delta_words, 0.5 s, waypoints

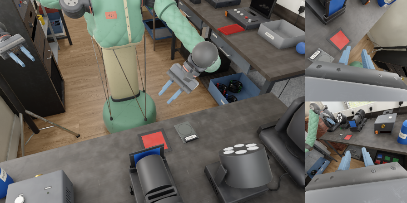R -536 503 733, 74 38 -56, -63 10 -77, 34. L 42 559 566, -62 76 -20, -69 -41 59, 34. Camera 788, -1 72 70, 100 2 0

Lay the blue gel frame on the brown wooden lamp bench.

R right 0 L left 42 down 18 near 63 tipnear 15 cw 27 tipright 14
